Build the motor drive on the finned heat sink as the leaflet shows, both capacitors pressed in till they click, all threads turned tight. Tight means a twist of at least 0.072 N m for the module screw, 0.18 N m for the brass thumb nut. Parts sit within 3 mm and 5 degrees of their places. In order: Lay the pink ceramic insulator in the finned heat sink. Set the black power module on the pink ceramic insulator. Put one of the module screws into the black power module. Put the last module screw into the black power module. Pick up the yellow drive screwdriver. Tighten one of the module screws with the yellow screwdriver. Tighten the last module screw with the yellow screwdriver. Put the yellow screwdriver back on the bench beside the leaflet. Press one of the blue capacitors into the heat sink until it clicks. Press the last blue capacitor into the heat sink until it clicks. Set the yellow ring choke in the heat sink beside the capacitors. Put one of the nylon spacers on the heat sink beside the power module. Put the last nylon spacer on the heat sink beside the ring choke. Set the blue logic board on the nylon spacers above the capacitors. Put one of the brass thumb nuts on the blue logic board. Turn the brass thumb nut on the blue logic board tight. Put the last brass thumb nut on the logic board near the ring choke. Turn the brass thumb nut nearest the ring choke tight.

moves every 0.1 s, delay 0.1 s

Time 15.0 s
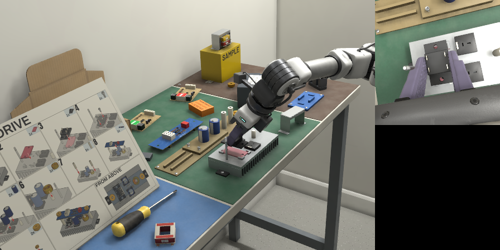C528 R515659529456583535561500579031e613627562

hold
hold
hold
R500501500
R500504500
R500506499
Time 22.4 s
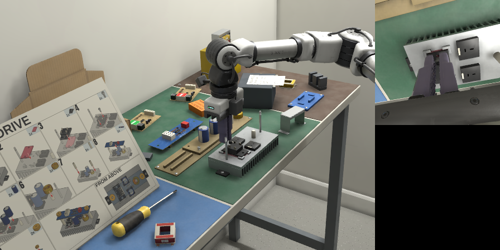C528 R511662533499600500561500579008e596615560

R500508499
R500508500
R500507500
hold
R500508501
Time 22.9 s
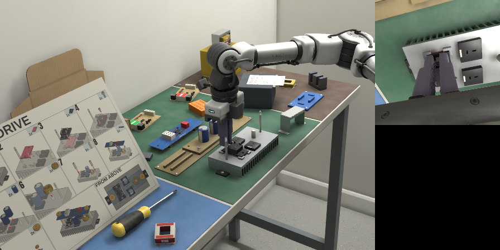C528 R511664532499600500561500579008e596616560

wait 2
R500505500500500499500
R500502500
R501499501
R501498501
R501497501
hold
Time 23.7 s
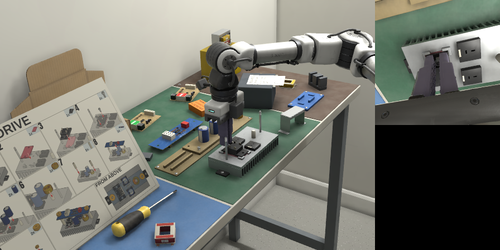C528 R511664533500600500561500579008e596615560

hold
hold
R499502500
R499503500
R500505500
R500506500
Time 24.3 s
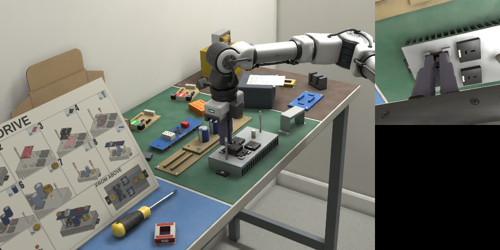C528 R511664533500600500561500579008e596615560

R500505500
R500504500
hold
hold
hold
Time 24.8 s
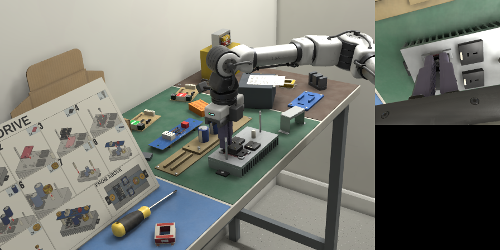C528 R511666533500600500561500579008e596617560

R500500500500500500510
R500500500500500500509
hold
hold
R499499501
R498497502
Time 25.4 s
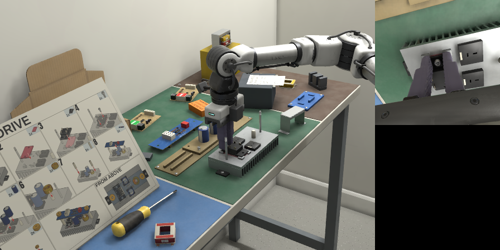C528 R511666533500600500561500579017e596616560

R490496506
R479496513
R469500520500500500505
R464505523
R469509520
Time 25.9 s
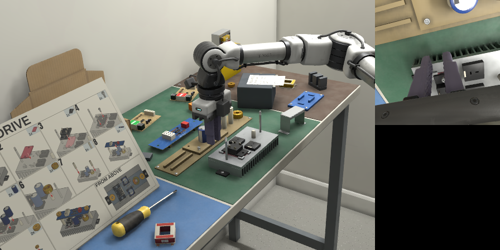C528 R501665539500600500561500579017e590616559

R480509513
R491507506
R497503502
hold
hold
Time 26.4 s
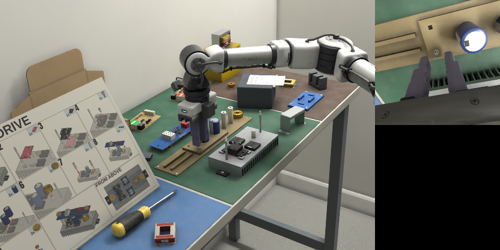C528 R494668544500600500561500579022e583617557

hold
R500503500
R499505500
R499509500
R499510500
R500510500
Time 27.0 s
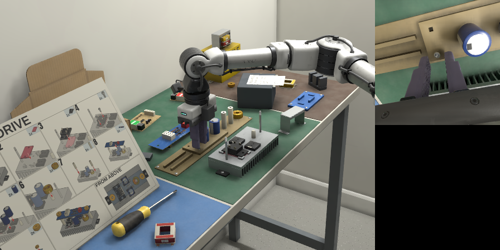C528 R494670544500600500561500579022e583618557

R500506500
R500503500
hold
R500500500500500500478
hold
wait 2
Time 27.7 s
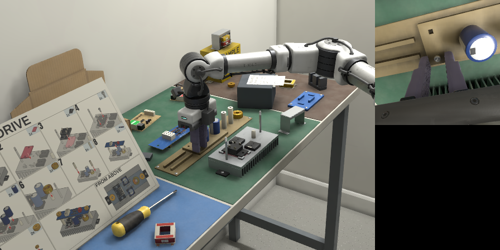C528 R494673543500600500561500579022e583619557

hold
hold
hold
hold
R500497500
R500493500
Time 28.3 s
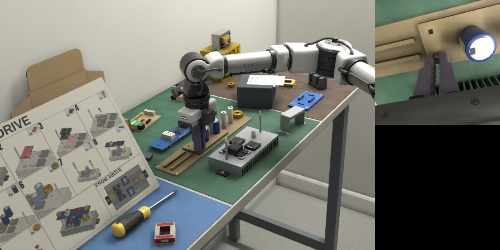C528 R494673543500600500561500579008e583619557

R501483500
R503476498
R510473493
R519476486
R530482479e523495506
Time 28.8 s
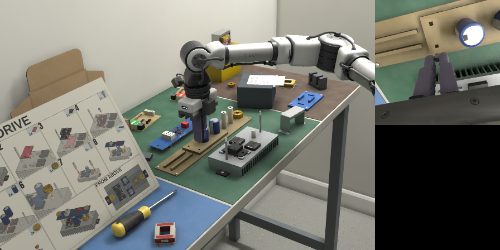C528 R495664542500600500561500579008e584615557

R538489473
R543493471
R543495471
R536500475
R527506481
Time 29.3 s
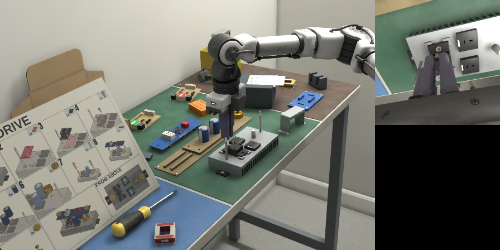C528 R514658530499600501561500579008e598612560

R516509489
R507509495
R502506499
R500503500
hold
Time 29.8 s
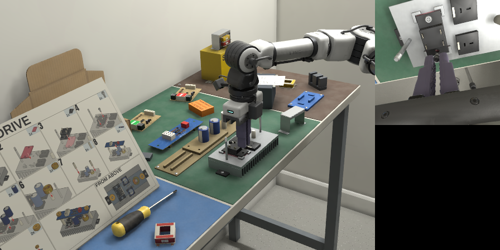C528 R522661524500600500561500579008e603614561

hold
R500502500
R500504500
R500506500
R500507500
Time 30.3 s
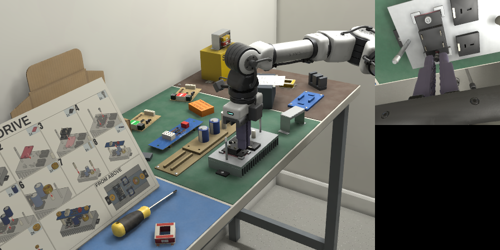C528 R522662524500600500561500579008e604614561

R500508500
R500507501
R500505501
R500503500
hold
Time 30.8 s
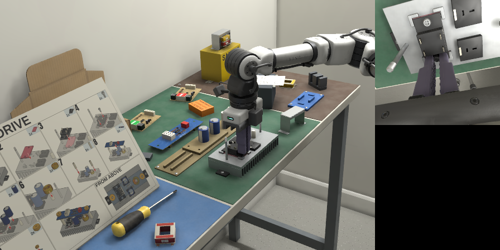C528 R522666524500600500561500579008e604616561

R500501500
hold
hold
R500500500500500499510
R500500500500500499509
R500500500500500500500
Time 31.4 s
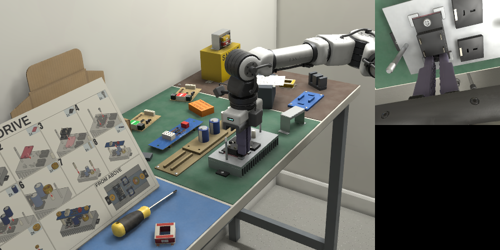C528 R522666524500600500561500579008e604616561

hold
hold
hold
R500497500
R500492500
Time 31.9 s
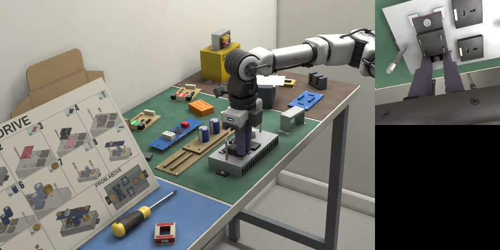C528 R522666524500600500561500579017e604616561

R500487500e500496500
R500484500e499497500
R500487500500508500500e498495499
R500494500500523500500
R500499500500535500500
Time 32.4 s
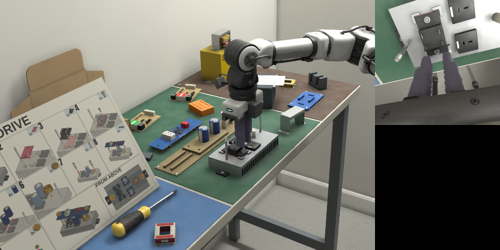C528 R522660524500600500567500574017e603614561

R500500500500539500500
R500500500500539500500
R500500500500539500500
R500496500500531500500
R500490500500516500500
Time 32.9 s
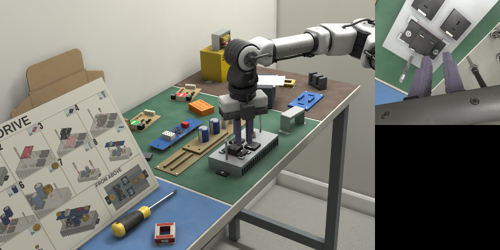C528 R522660524500600500599500516017e604609560

R498481498499505500500e498494499
R495474496499502500500
R486476489500504500504
R475487480501507500500
R464499471500510500507
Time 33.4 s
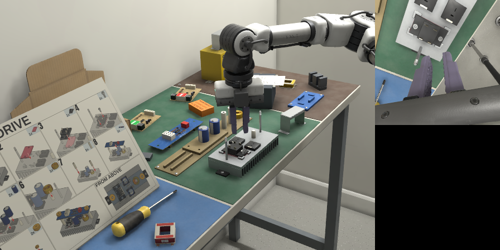C528 R518650521500600500600500503017e601604559

R459507467500513500500
R457510465500514500506e448499484
R456510464500513500500
R456510464500513500503
R456510464500513501500
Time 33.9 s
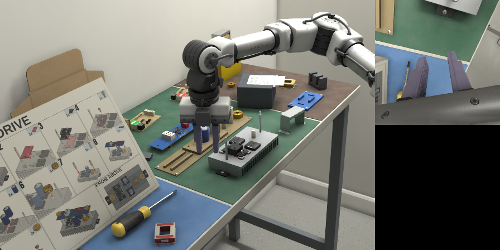C528 R499653506501600500599499483028e576601551

R456510464500514501504
R456511465500514501500
R456511465500513501504
R456510464500513501500
R456510464500513501503e459512460
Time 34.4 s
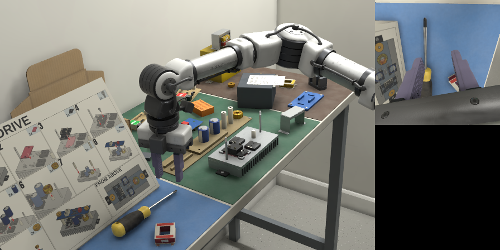C528 R474659485501600500591499458039e552602536

R456510464500514501500e462512457
R457511466500513501503
R460512469500512501500
R470512476500509501500
R481511486500505501500
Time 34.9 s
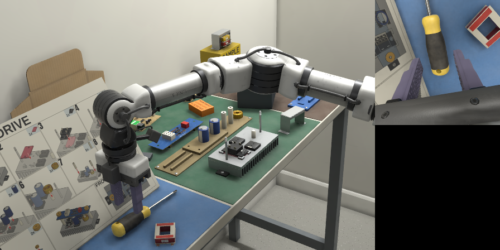C528 R453665468501600500579500438045e533607513

R491507495499502501500
R497503499
R499501500500501500500
R500500500
hold
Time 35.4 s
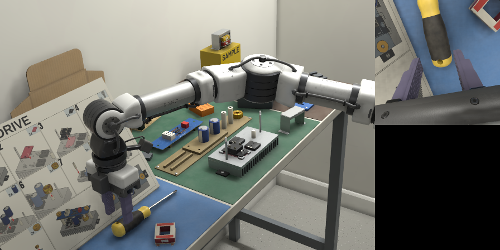C528 R449667465500600500577500436045e530609507

R501501500
R501504499
R501508499
R501512498500499500500
R501514498
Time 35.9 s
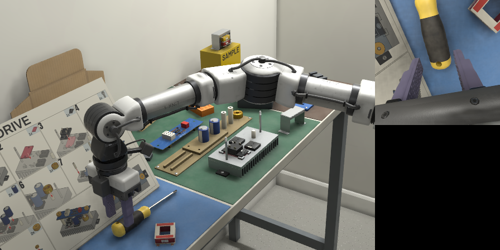C528 R450669465500600500576500436045e530610507

R501515499
R500512500
R500509500
R500505500
R500502500
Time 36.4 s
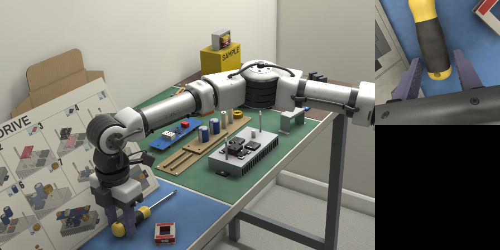C528 R450676464500600500577500436045e529613507

hold
R500500500500500500481
hold
hold
hold
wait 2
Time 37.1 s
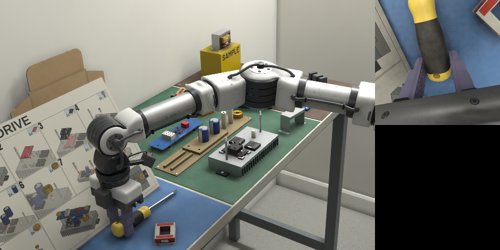C528 R450676465500600500577500436032e529613507

hold
R500500500500500500492
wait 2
R500495500
R500489500
R500482500
R500475500
R500467500
R501461500
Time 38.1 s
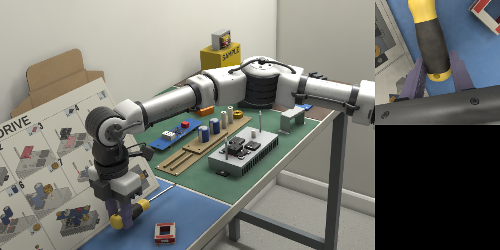C528 R450669465500600500577500436032e530610507

R501456501
R503457504
R511464515
R519472528
R526479539
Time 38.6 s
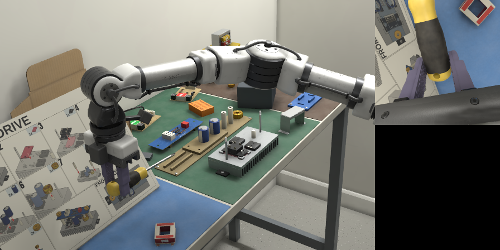C528 R451650466500600500577500436032e532600507

R529482543
R530483544
R530483544
R530483544
R530483544e532494530
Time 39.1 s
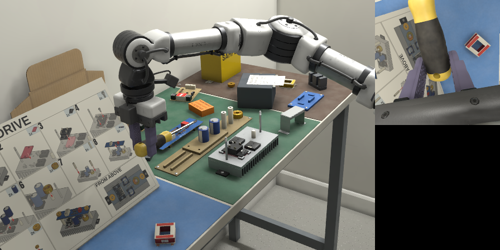C528 R466639488499600500577500436032e547593527

R530483544
R529483544
R529482544501500499500
R530482544
R530483544
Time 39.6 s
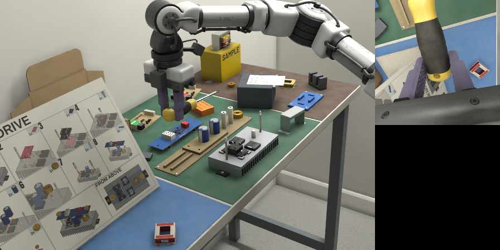C528 R481630511500600500577500436032e565589541

R530483544
R529483544e532498514
R528483542
R524486535
R518489525500497499500
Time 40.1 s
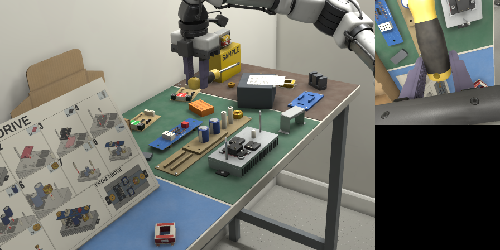C528 R496621534500600500577500436032e582587549

R509494514500478499500
R502498505501457500500
R500500500501445500500
R500500499501442500500
R500500500500442499500e499502500
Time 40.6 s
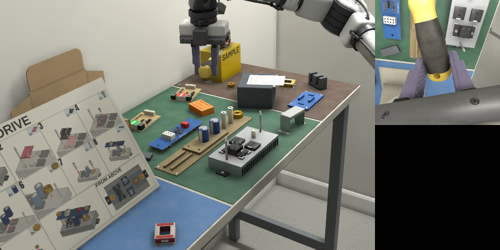C528 R501618541500600500598500481032e586589551

R500501500500443499500
R500500500500443500500e499502501
R500500500500443500500e501498500
R500499500501443500500
R500499500501443500500e499502500
